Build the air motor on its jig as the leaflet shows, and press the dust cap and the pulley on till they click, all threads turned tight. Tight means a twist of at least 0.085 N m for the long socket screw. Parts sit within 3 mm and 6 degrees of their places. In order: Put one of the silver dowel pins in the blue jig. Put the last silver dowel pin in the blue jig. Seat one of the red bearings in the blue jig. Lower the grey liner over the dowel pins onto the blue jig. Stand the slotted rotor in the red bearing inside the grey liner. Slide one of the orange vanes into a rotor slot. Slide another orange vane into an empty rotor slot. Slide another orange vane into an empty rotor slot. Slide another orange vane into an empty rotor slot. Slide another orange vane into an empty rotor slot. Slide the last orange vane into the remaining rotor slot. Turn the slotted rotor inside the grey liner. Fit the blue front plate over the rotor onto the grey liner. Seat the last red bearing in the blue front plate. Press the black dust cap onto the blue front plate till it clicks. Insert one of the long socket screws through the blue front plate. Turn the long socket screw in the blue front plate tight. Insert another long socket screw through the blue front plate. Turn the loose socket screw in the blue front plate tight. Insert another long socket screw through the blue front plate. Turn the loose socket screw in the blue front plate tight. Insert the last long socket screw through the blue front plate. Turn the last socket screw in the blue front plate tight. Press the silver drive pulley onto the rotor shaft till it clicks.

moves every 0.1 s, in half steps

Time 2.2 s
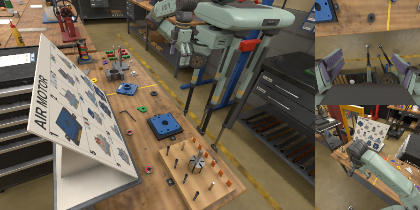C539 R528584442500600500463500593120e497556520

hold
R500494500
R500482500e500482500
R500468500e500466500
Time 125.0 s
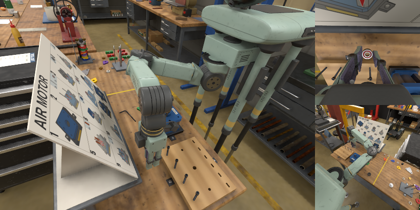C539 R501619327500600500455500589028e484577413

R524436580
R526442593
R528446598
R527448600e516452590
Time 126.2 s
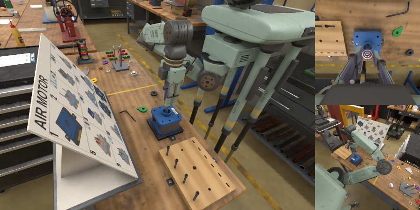C539 R515597377500600500455500589028e490567457

R501518503
R500508500
hold
hold
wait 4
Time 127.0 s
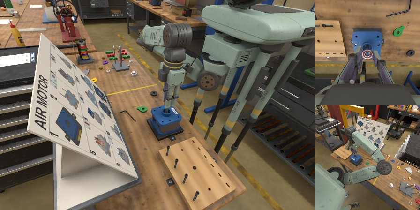C539 R515598377500600500455500589028e490568458

R498506499
R498512499
R498516499
R498514499
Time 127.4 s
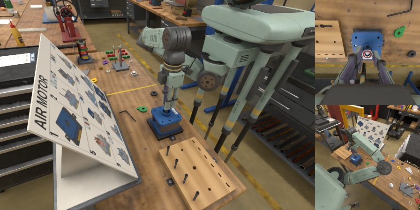C539 R515601376500600500455500589028e490569458

hold
hold
hold
R502512501e506492505
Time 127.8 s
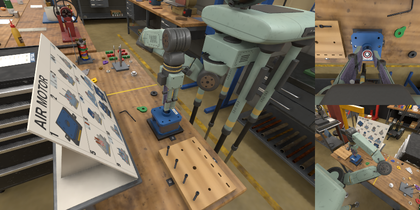C539 R514602376500600500455500589028e489570458

R503522499e510488512
R501526498e510486515
R500524500e510488512
R500518500e504496509
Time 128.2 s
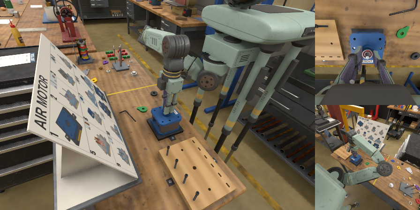C539 R515606376500600500455500589028e491567461

R500514500
hold
hold
R500500500500500500524
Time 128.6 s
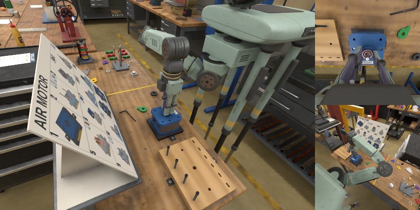C539 R515608376500600500455500589028e491567461

hold
hold
R500498500
R500486500
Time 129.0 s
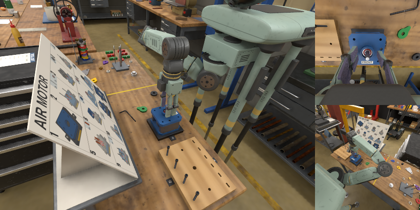C539 R515608376500600500455500589052e491567461

R499472506
R492456528
R487452554
R481474583e540504582
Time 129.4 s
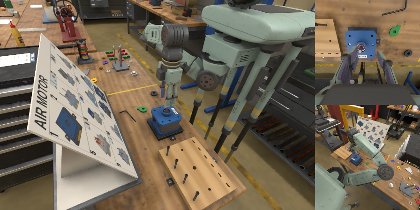C539 R513599384500600500454500589052e494566466

R477504601e561510611
R475520609e581510621
R475524609e592510614
R476526610e609502607
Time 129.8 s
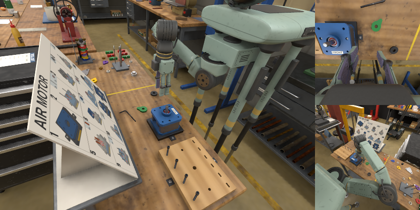C539 R508602403500600499455501589052e509569490

R476526610e613508595
R476524607e620502581
R475526604e621498566
R478538594e597516551
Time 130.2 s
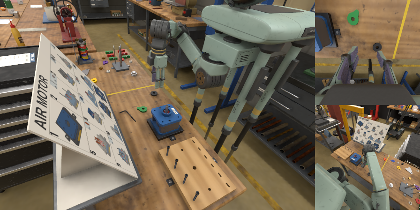C539 R503609428500600499455501589052e534570508

R483550579e577526538
R489560546e554512522
R495558518e527506509
R499546502e505508503
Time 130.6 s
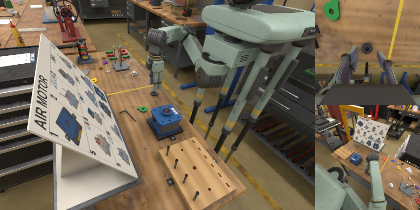C539 R501621437500600500454500589052e546574514

R500528500
R500512500
hold
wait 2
R500500500
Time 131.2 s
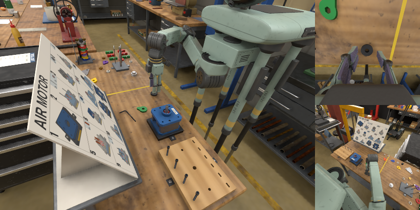C539 R501623437500600500455500589052e546576514

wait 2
R501510498
R503520499
R503528499
R504532502
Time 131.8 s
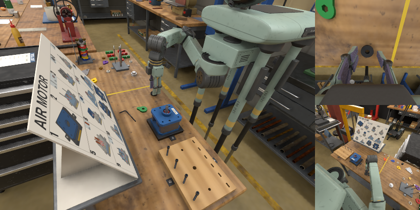C539 R501627437500600500455500589052e546577514

R502528501
R502518501
R500508500
R500502500
